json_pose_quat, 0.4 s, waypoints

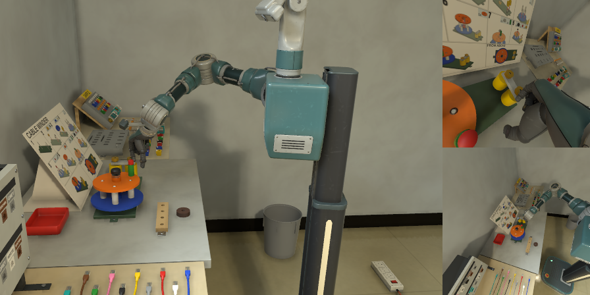R 551 -158 929, 0 1 -100, 68 -73 0, 35, tips 15 12 124, 14 81 125, 6 43 74, -10 40 66, -21 39 60. Base. Camera 134 1171 1456, 8 -94 -32, -99 -10 3
{"arm": {"position": [0.551, -0.158, 0.929], "rotation": [0.004, -0.931, -0.364, -0.003], "gripper": 0.035, "thumb": [0.015, 0.012, 0.124], "index": [0.014, 0.081, 0.125], "middle": [0.006, 0.043, 0.074], "ring": [-0.010, 0.040, 0.066], "little": [-0.021, 0.039, 0.060]}, "base": [0.000, 0.000, 0.000]}

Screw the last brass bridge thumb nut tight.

{"arm": {"position": [0.580, -0.165, 0.930], "rotation": [0.003, -0.932, -0.363, 0.000], "thumb": [0.015, 0.011, 0.124], "index": [0.014, 0.080, 0.125]}}
